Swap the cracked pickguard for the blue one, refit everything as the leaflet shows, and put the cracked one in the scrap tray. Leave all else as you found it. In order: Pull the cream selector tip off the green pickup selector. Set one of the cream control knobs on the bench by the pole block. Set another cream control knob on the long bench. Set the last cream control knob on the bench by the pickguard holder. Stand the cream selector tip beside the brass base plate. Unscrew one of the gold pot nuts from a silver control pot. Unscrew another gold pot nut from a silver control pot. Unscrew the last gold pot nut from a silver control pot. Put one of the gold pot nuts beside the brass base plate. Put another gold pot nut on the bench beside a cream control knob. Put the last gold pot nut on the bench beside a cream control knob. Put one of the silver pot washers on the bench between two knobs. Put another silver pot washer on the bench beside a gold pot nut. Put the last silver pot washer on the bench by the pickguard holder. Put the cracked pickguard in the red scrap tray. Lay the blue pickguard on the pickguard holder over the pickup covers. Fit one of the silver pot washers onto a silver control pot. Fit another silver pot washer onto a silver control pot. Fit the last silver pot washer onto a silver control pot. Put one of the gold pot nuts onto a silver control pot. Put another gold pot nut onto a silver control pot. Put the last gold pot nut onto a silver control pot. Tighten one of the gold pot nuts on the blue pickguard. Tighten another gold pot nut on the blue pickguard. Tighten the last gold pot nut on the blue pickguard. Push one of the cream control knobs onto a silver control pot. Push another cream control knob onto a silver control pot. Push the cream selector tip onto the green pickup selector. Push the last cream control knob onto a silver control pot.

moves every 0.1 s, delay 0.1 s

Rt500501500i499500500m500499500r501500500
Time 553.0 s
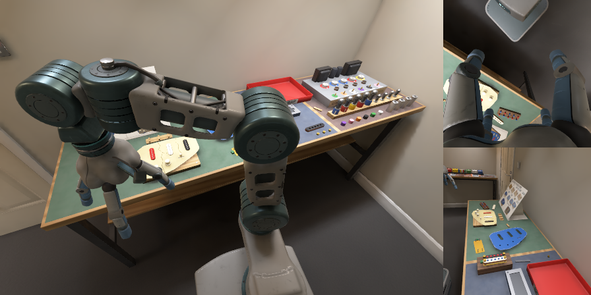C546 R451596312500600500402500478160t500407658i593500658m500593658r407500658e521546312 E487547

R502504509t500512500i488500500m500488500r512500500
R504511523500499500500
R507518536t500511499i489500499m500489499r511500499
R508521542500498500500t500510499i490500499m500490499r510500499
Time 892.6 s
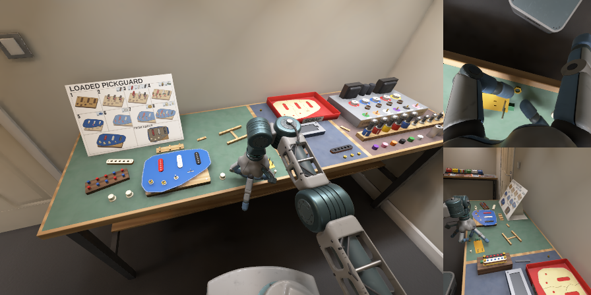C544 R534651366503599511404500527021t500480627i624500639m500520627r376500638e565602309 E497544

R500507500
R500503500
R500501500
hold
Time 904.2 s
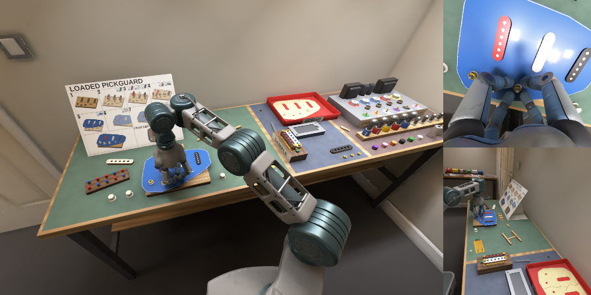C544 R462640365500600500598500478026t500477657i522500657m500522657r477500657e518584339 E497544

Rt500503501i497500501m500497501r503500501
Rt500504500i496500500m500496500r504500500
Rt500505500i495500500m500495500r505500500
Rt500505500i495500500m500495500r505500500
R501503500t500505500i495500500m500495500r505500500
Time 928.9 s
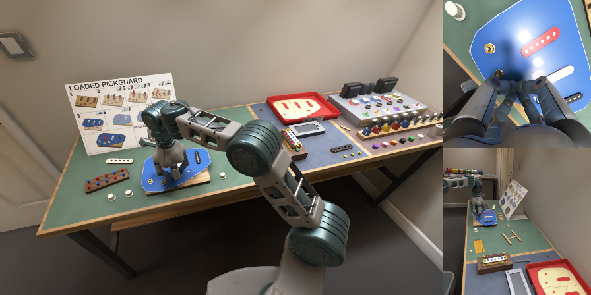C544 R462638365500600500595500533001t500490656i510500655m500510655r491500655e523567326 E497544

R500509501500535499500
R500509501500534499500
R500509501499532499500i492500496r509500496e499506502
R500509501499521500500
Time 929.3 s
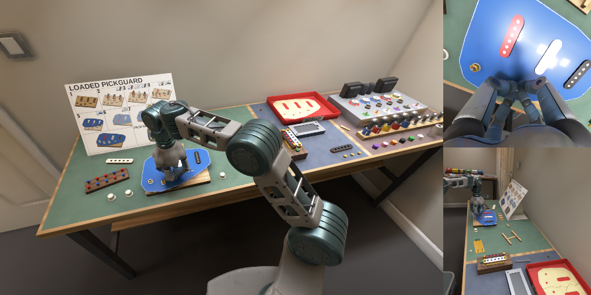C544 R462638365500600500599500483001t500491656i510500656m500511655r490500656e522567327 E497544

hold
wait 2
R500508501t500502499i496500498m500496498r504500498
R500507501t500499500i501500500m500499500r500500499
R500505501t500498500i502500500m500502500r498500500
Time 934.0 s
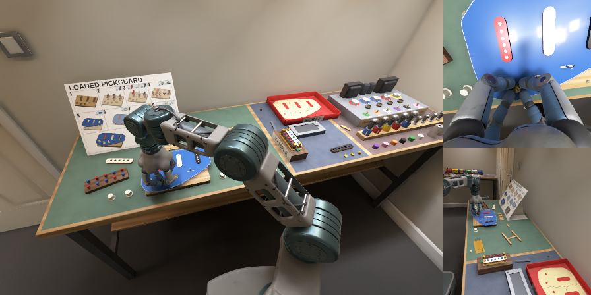C544 R452638359500600500578500437016t500483658i518500657m500518658r482500658e516569325 E497544

Rt500499500i495500500m500499500r499500500
Ri495500500
Ri495500500
Rt500504499i496500498m500495498r505500498
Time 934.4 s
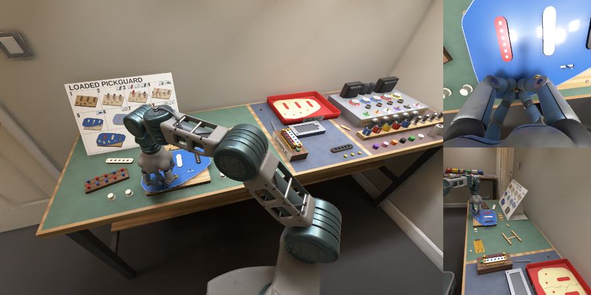C544 R452638359500600500578500437014t500484658i513500658m500517658r482500658e516569325 E497544

Rt500508497i493500495m500490495r511500495
Rt500508497i492500495m500489495
R500503500500505500500i492500495
R500503500500525500500
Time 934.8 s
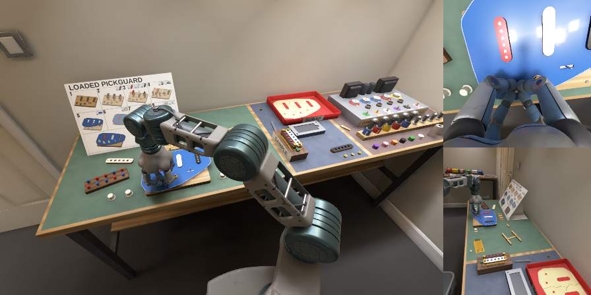C544 R452638359500600500577500437010t500487657i512500657m500515657r483500657e516569325 E497544

R500503500500548500500
R500503500500558500500i493500496
R499503500500560500500e500504500
R499503501500561500500
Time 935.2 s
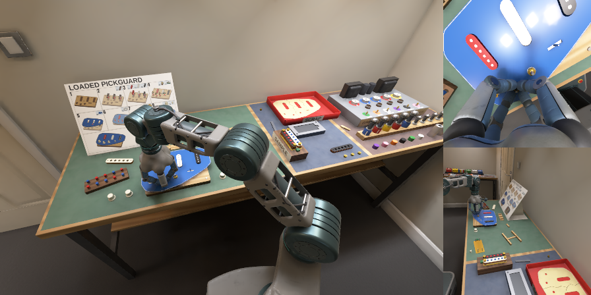C544 R452638358500600500521500402009t500487657i512500656m500515657r483500657e516569325 E497544

R499503501500561500500
R499503501500561500500
R499503502500561500500
R499503502500561500500
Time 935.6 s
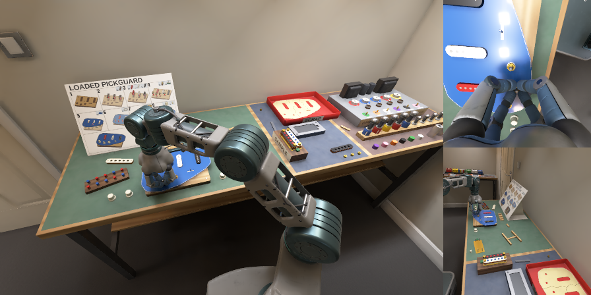C544 R452639358500600500437500423009t500487657i512500657m500515657r484500657e516569325 E497544

R499503502500561500500e499504501
R500503503500561500500
R500503503500561500500
R500503503500562500500i493500496m501491495
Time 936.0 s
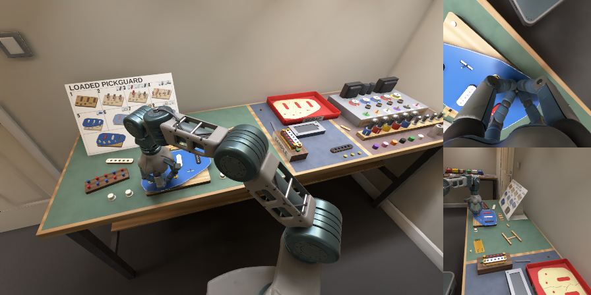C544 R452638358500600500400500500009t500487657i513500657m500515657r484500657e516569325 E497544

R500503503500562500500m501491495
R501503503500561500500m501491496e501504501
R501503503500561500500m502491496r507501497
R501503503500561500500m502491496
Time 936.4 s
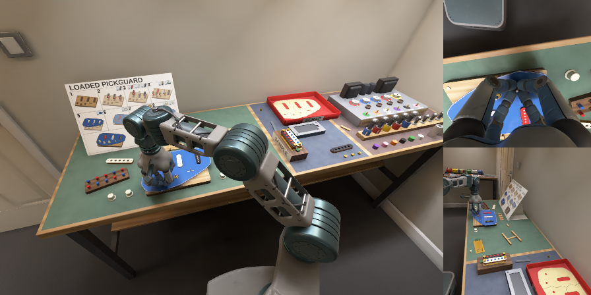C544 R452639358500600500438500578009t500487657i513500657m500515657r485500657e516570325 E497544

R501503502500561500500m502491496
R501503502500561500500m502492496
R501503502500561500500m502492496
R501503502500561500500i491500496m502492496e502502500
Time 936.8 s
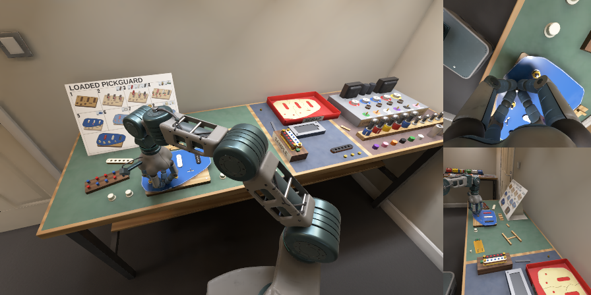C544 R452639358500600500522500598009t500487657i513500657m500515657r484500657e515569325 E497544

R502503502500561500500m502492496
R502503502500561500500t501506497m503492496
R501503501500561500500t501506497i492500497m503492497
R502503501500561500500t501506497m503492497e501503500
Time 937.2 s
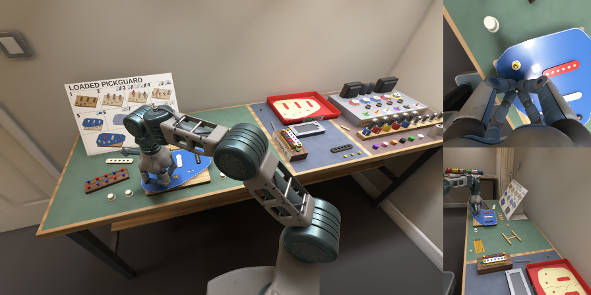C544 R452638358500600500590500544009t500487657i512500657m500515657r484500657e516569325 E497544

R501503501500557499500t501506497i492500496m503492496
R501503500500536499500t501506497m503491496
R501503500500514500500t501506497m503492496
Rt501505498i495500498m503493497r506500498
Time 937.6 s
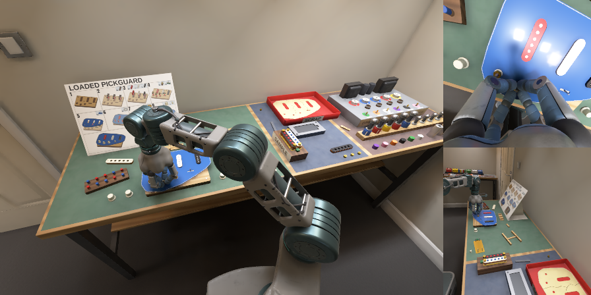C544 R452639358500600500598500482009t500487657i512500657m500515657r484500657e516569325 E497544

Ri494500497m503493496
R500503500500497499500t500504498i496500498m502495498r504500498
R500501500500476499500t500501499i498500499m501498499r501500499
R501500500500454500500t500499500i501500500m500501500r499500500
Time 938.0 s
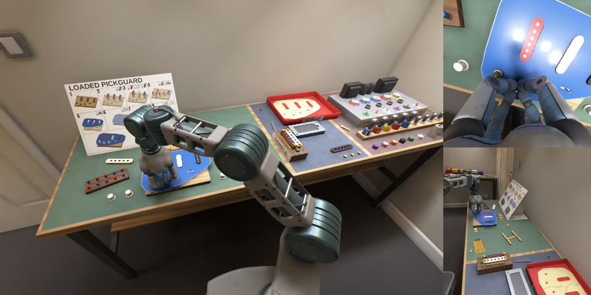C544 R452639358500600500599500488009t500487657i513500657m500515657r484500657e516569325 E497544

R501500500500443500500t500497500i503500500m500503500r497500500
R501500500500441500500t500496500i504500500m500504500r496500500e500504501
R500500500500441500500i504500500m500503500
R501500501500441500500r499500500
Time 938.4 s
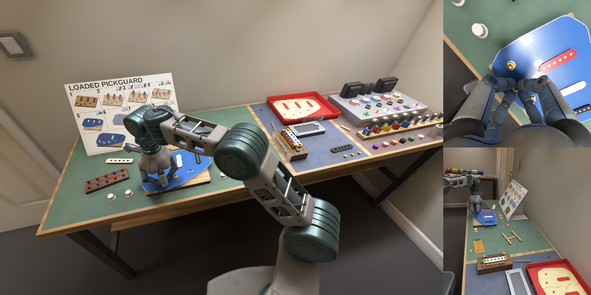C544 R452638358500600500576500565016t500483657i515500657m500518657r481500657e516569325 E497544

R500500500500440500500t500499500i503500500
R499500500500440500500t500499500
R500500500500441500500
R500500500500441499500e498503500
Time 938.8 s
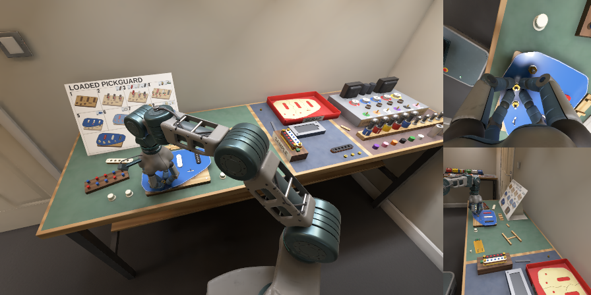C544 R452638358500600500496500600019t500481657i519500657m500519657r480500657e516568325 E497544

R500500500500441499500
R500500500500441500500m500501500
R500500500500441500500i501500500
R500500500500441500500e500502500
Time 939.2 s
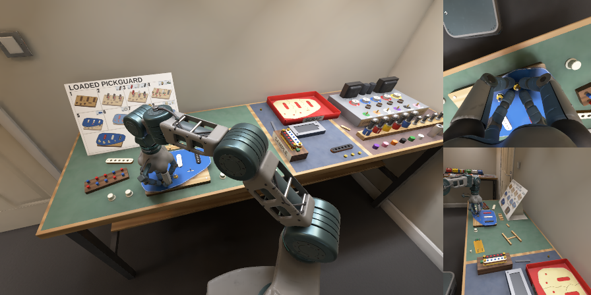C544 R452638358500600500420500560019t500481657i519500657m500519657r480500657e516568325 E497544

R500500500500441500500t500499500
R501500500500441500500
R500500500500441500500
R500500500500441500500e499502501
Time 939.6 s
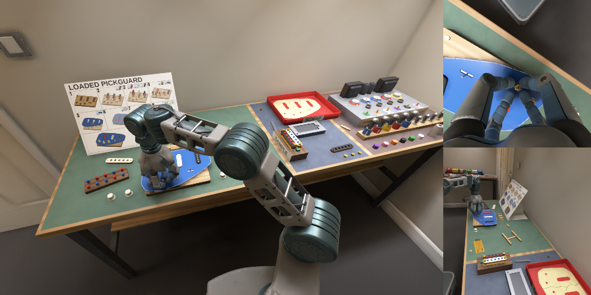C544 R452638358500600500403500476021t500480657i520500657m500520657r480500657e516568325 E497544

R500500500500441500500
R500500500500441500500
R500500500500441500500
R500500500500441500500
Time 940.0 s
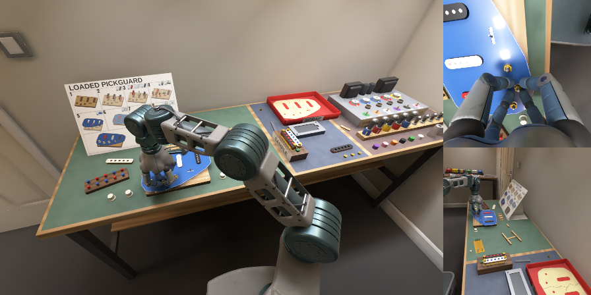C544 R452638359500600500458500409021t500480657i520500657m500520657r480500657e516569325 E497544

R500500499500441500500e500503499
R499500499500441500500
R500502500500441500500
R500504500500445500500
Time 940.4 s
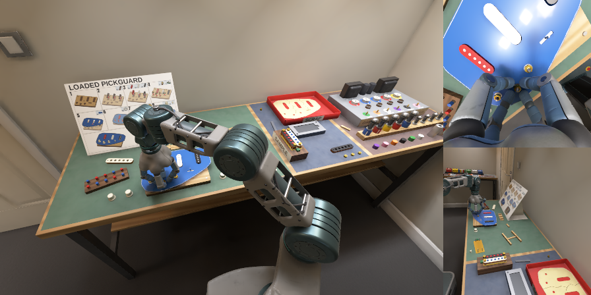C544 R452638358500600500544499410021t500480657i520500657m500520657r480500657e516569325 E497544

R501503500500465500500
R500503500500487500500
Ri501500501r499500501
Rt500499501m500501501
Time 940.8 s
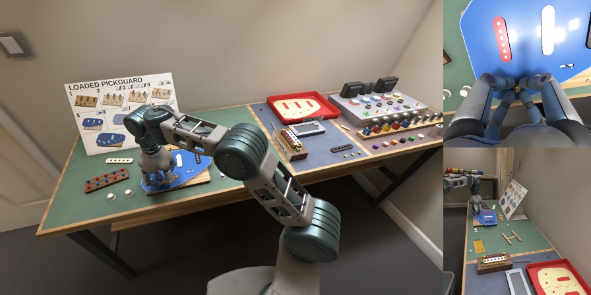C544 R452638359500600500577500436020t500481657i519500657m500519657r481500657e516569325 E497544

Rt500504501i496500501m500496501r504500501
hold
Rt500505500i495500500m500495500r505500500
Rt500506500i494500500m500499500r501500500
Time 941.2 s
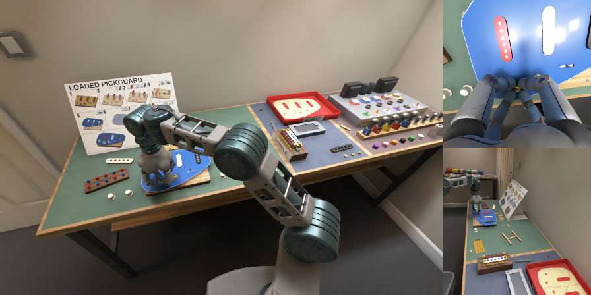C544 R452638358500600500577500437014t500484658i516500658m500517658r484500658e516569325 E497544

Rt500500499i494500500
Ri494500500
Rt500503498i496500497m500494497r506500497
Rt500507497i492500495m500490495r511500495
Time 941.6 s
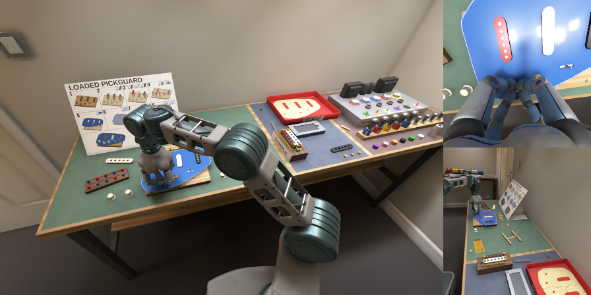C544 R452638359500600500577500436013t500485657i512500658m500517658r483500658e516569325 E497544

Rt500508497i492500494m500489494r512500494
Rt500506498i491500495m500489495r511500495
R500504500500505500500t500505498i493500496m500492496r509500496
R500504500500526500500m500492497e501504500
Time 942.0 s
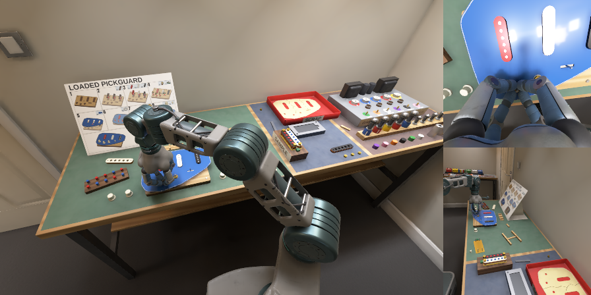C544 R452638359500600500576500435009t500487657i512500657m500516657r485500657e516569325 E497544

R500504500500548500500t500505498e500505500
R500504500500558500500
R500504500500560500500
R499504501500561500500
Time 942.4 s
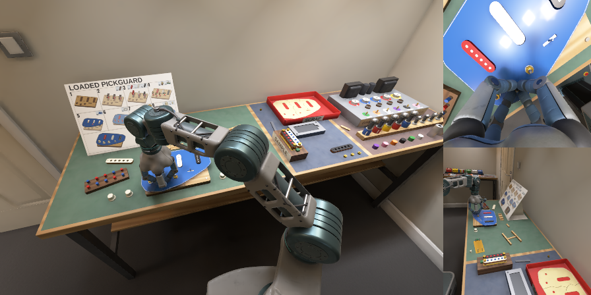C544 R452638358500600500508500400009t500487657i512500657m500516657r485500657e516570325 E497544

R499504501500561499500
R499504501500561500500
R499504501500561500500e499504501
R499504501500560500500e500504500
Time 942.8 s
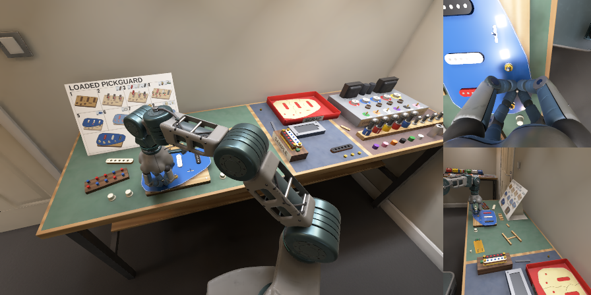C544 R452638358500600500427500431009t500488657i513500657m500516657r485500657e516569325 E497544

R499504502500560500500e499503501
R500504502500561500500i493500497m501492496r507500497
R500504502500561500500i494500497m501492496
R500504502500561500500i493501497m501492496
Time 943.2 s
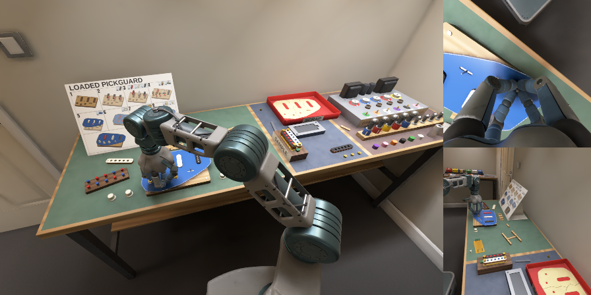C544 R452638358500600500401500512009t500487657i513500657m500516657r486500657e516569325 E497544

R500504502500561500500t500506497m502492496
R500504502500561500500m502492496
R500504503500561500500m502492496e501503501
R501504503500561500500m502492497e501503501
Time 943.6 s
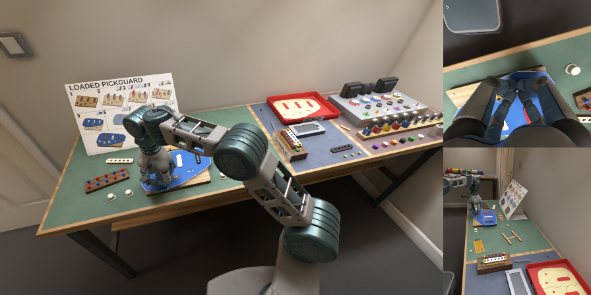C544 R452638358500600500447500585009t500487657i513500657m500515657r485500657e516569325 E497544

R501504503500561500500m502492497e501502501
R501504503500561500500m502493497r506500497e501502501
R501504503500561500500m502492496e501502501
R501504502500561500500i492500496m502493496e500502501
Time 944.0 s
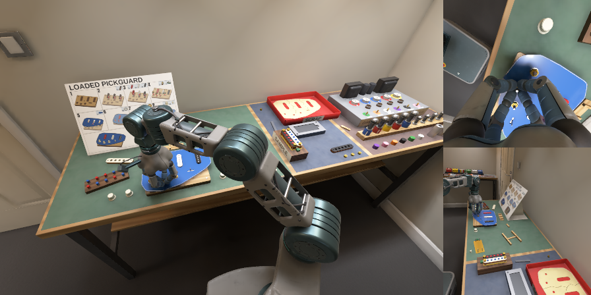C544 R452638358500600500533500594009t500487657i513500657m500515657r485500657e516570325 E497544

R502504502500561500500m502493497
R502504502500561500500m502493497
R502504501500561500500m502493497
R502504501500561499500m502493497
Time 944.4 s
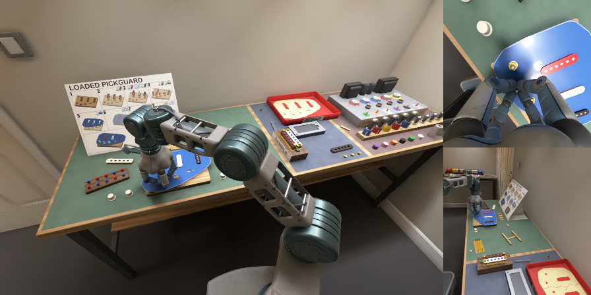C544 R452639358499600500594500534008t500487657i512500657m500515657r485500657e516569325 E497544

R501504501500557499500m502493497e498502500
R501504501500536500500i493500497m503493497e501504500
R501504500500514500500m503493497
R501504500m503493497
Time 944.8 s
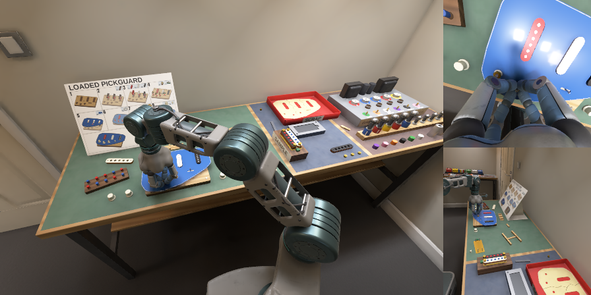C544 R452638358500600500598500481008t500488657i512500657m500515657r485500657e516569325 E497544

Rm503493497
R501503500500497499500t500504498i495500498m502495498r505500498
R501502500500476499500t500501499i498500499m501498499r502500499
R501501500500454500500t500499500i501500500m500501500r499500500
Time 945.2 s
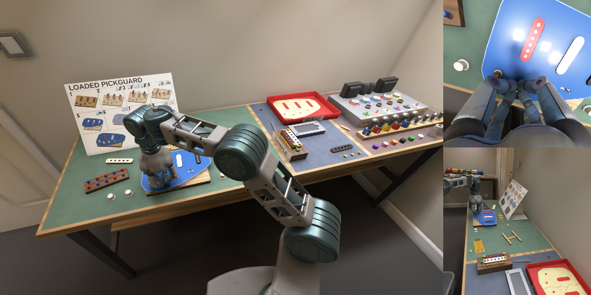C544 R452638358500600500600500495009t500487657i512500657m500515657r484500658e516569325 E497544

R501501501500443500500t500497500i503500500m500503500r497500500
R501501501500441500500t500495500i505500500m500505500r495500500e501504501
R501501500500441499500m500504500
R501500500500441500500m500502500
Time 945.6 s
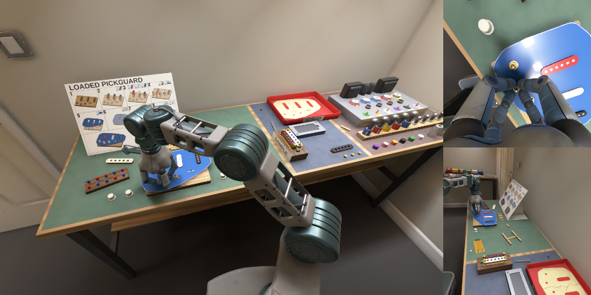C544 R452639359500600500568500573018t500482657i516500657m500519657r481500657e516570325 E497544

R500500500500440500500r498500500
R500500500500440500500r498500500
R500500500500441500500e499503501
R500500500500441500500r499500500
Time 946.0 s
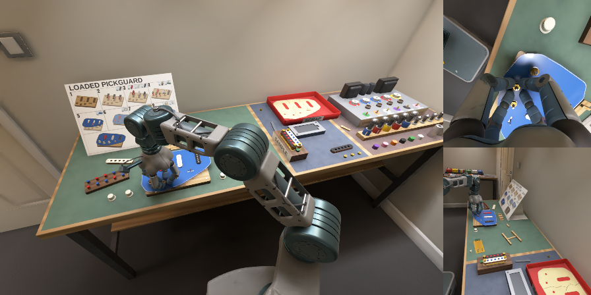C544 R452638358500600500485500599019t500482657i517500657m500519657r479500657e516569325 E497544

R500500500500441500500
R500501500500441500500r502500500
R500500500500441500500
R500500500500441499500e498504500
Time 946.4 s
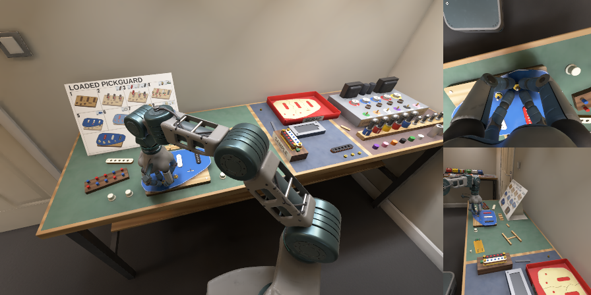C544 R452638358500600500414500551019t500482657i518500657m500519657r480500657e516569325 E497544

R500500500500441499500
R500500500500441500500
R500500500500440500500
R500501500500440500500i501500500e500503500
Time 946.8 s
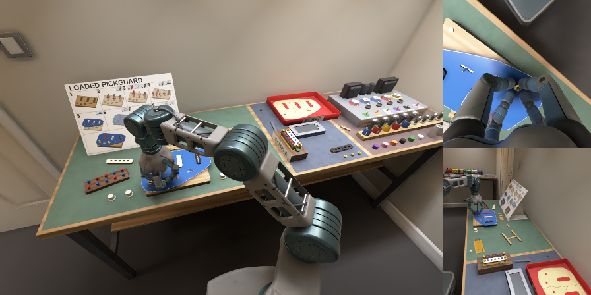C544 R452639358500600500406500465019t500482657i518500657m500519657r480500657e516569325 E497544

R500500500500441500500t500499500i502500500
R500500500500441500500
R499500500500441500500
R500500500500441500500
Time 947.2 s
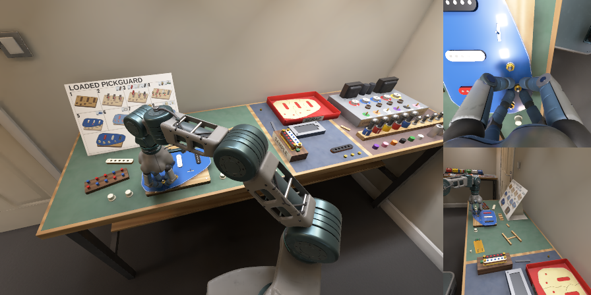C544 R452638358500600500469500405020t500481657i519500657m500519657r480500657e516570325 E497544

R501500500500441500500e502503499
R500501500500441500500
R500502500500441500500
R500504500500445500500
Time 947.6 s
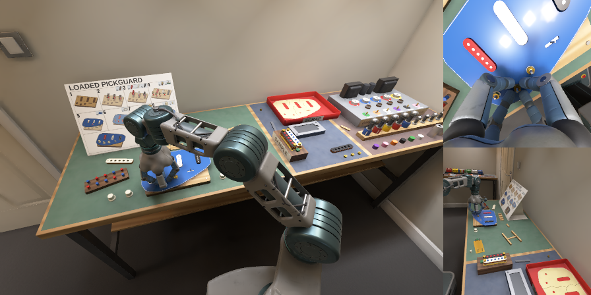C544 R452639358500600500554500416020t500481657i519500657m500519657r481500657e516570325 E497544

R501504500500465500500m500501500
Rt500499501r498500501
R500504500500498500500i502500501m500502501
hold
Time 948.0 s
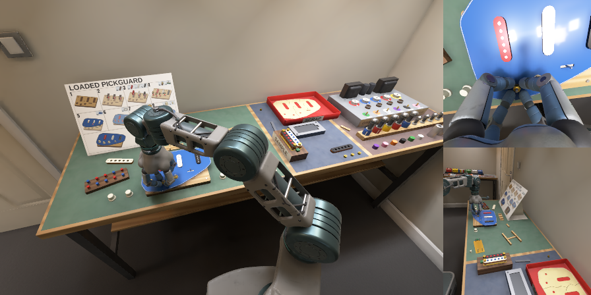C544 R452639359500600500577500437019t500481657i519500657m500519657r481500657e516570325 E497544

hold
Rt500504501i497500501m500497501r503500501
Ri496500501m500496501r504500501
Rt500505500
Rt500501500i494500500m500494500r506500500
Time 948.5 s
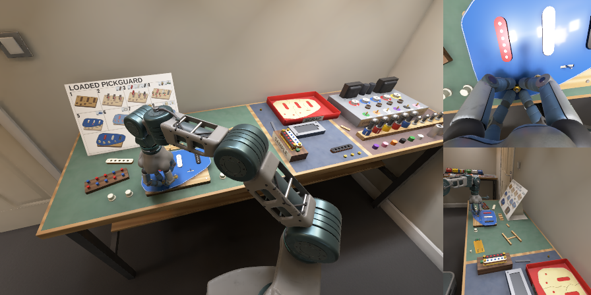C544 R452638359500600500577501437014t500484658i516500658m500517658r483500658e516569325 E497544

Ri494500500m500500499r501500500
Ri494500500
Rt500503499i496500498m500495498r505500498
Rt500507497i493500495m500490496r510500495
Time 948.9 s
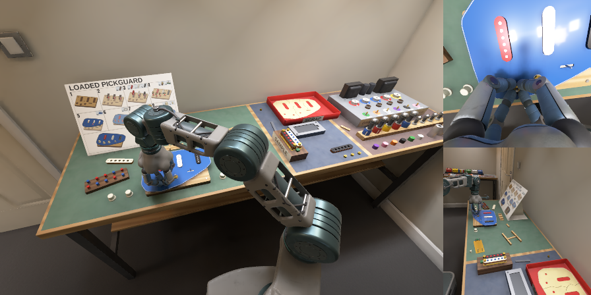C544 R452638359500600500577500437013t500484658i512500658m500516657r484500658e516569325 E497544

Ri493500495r511500495
hold
R500504500500505500500t500504498r509500496
R500504500500526500500
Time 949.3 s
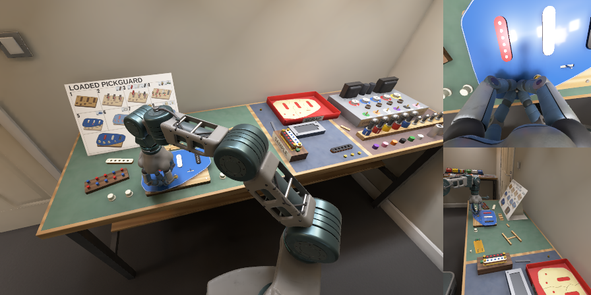C544 R452638359500600500577500436008t500487657i512500657m500514657r485500658e516569325 E497544

R500505500500547500500e500505500
R500504500500558499500
R500504501500561499500
R499505501500561500500
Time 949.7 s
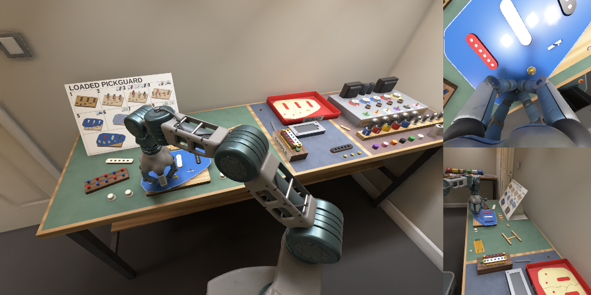C544 R452638358500600500520500402008t500487657i512500657m500514657r485500658e516570325 E497544

R500504501500561500500
R499504501500561500500
R499505501500561500500m501491496
R500504502500560500500i494500497e500503501
